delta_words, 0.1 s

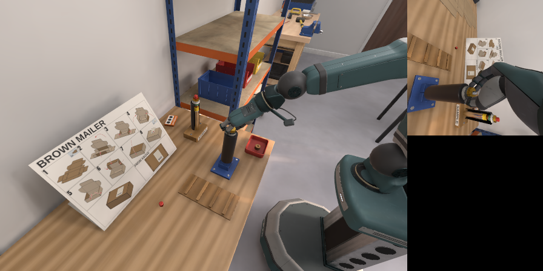R 115 435 486, -16 90 41, -94 0 -35, 24, tips 15 27 125, 24 66 125, 6 66 125. Base. Camera 1440, 2 70 72, 100 -3 0

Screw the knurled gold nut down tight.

R right 0 close 18t504530488i498487495m500489494 B500500500
